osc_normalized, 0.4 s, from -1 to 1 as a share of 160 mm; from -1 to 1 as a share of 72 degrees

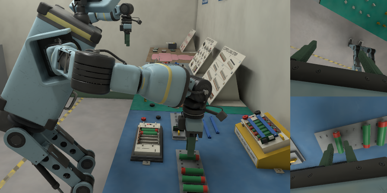R 481 -494 840, -1 0 -100, -23 -97 0, 28. L 365 446 1071, 0 0 -100, 0 -100 0, 110. Base. Camera 220 -1155 1257, 16 93 -32, 99 -16 2

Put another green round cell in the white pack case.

[-0.006, -0.002, -0.088, 0.000, 0.000, 0.000, 0.49, 0.000, 0.000, 0.000, 0.000, 0.000, 0.000, -1.00, 0.000, 0.000, 0.000]
